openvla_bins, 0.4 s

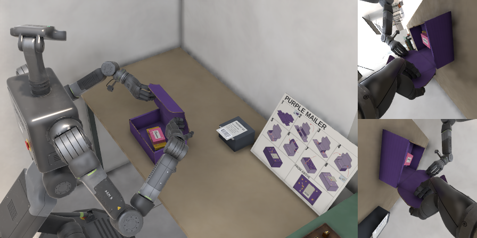R 26 47 1784, 62 -21 76, -77 -34 53, 35, tips 15 16 124, 21 65 125, 4 66 125, -12 70 122, -27 66 109. L -116 -114 1968, 91 13 39, -18 -73 66, 32, tips 15 -19 125, 21 -64 125, 4 -68 125, -13 -72 122, -28 -66 109. Base. Camera 2166, 0 -74 -67

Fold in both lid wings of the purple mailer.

111 126 131 128 147 148 56 128 127 128 128 123 128 128 131 128 128 128 128 128 124 128 122 140 117 127 108 109 53 128 130 129 128 133 128 128 124 128 128 128 128 128 133 128 128 128 128
